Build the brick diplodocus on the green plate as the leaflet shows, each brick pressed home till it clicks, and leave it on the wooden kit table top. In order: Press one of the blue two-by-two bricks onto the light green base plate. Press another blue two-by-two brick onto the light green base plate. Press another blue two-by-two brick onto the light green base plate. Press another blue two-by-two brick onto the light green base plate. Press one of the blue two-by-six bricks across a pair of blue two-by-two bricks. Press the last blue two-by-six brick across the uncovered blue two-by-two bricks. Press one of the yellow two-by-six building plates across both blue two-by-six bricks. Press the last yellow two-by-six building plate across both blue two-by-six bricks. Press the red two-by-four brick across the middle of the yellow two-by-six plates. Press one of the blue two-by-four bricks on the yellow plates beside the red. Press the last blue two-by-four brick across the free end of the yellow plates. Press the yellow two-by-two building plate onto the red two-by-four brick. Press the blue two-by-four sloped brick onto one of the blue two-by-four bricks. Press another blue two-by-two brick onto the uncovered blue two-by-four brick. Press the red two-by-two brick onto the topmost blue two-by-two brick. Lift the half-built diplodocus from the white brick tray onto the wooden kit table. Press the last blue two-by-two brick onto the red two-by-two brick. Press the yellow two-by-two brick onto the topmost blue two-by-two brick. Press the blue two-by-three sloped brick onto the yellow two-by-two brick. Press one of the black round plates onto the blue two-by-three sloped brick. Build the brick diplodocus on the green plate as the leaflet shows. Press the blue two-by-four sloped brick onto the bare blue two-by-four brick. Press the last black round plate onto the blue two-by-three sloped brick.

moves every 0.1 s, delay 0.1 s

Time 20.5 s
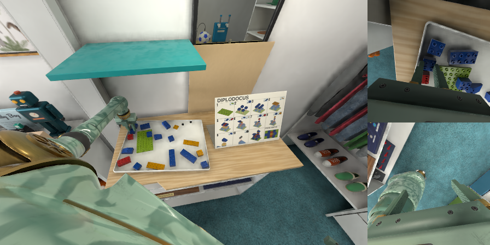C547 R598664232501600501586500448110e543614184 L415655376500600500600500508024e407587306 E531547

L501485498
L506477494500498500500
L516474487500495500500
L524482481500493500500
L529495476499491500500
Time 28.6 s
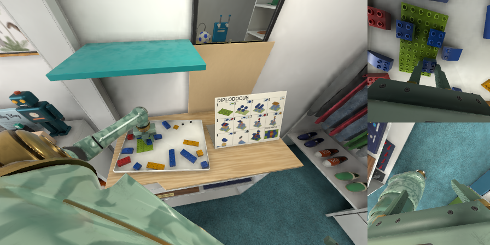C547 R598664232501600501586500448110e543614184 L448654353500600501597500523030e406594295 E531547

L500504500
L500507500
L500510500
hold
L499508499
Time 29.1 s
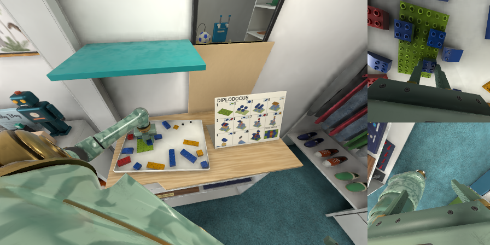C547 R598664232501600501586500448110e542614185 L448656354500600500597500523030e406595296 E531547

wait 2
L499503499
L500499499500500500510
L500498500500500500507
L500496500
L499487498500501500500
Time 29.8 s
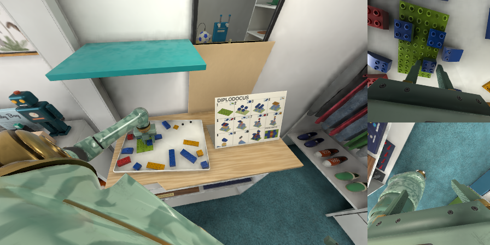C547 R598664232501600501586500448110e543614184 L449655353500600500597500523037e406594295 E531547

L498477495500503500500
L496472486500508500500
L494474477500514500500e477484491
L492484471500517500500e478488484
L491495469500519500500
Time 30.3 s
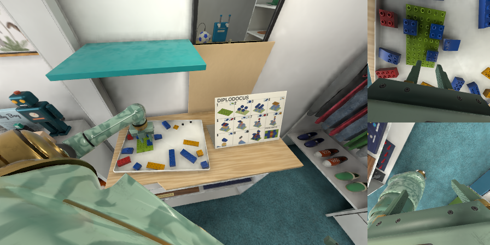C547 R598664232501600501586500448110e543614184 L447645348500600501599500512037e399589294 E531547

L491504468499519500500
L491507468499519500500
L491509468500519500500
L492510468500518501500e490499473
L492511469500518501500
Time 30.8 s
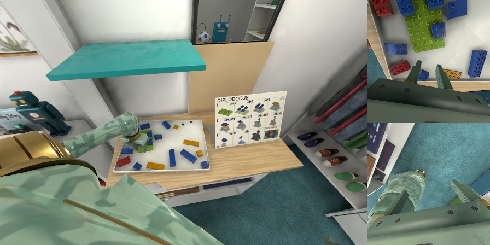C547 R598664232501600501586500448110e543614184 L443646331500600500598500478037e390585282 E531547

L492511471500517500500
L493510477500513500500
L495508484500509500500
L498506491500505500500
L500504497
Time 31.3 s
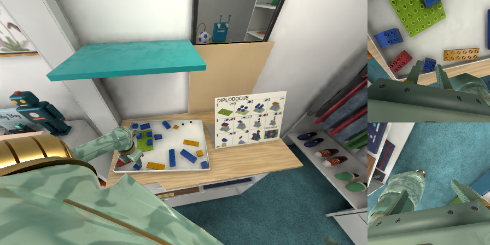C547 R598664232501600501586500448110e543614184 L439651318500600501588500452037e386584270 E531547

L500503500
hold
hold
hold
L502501500
L503503501
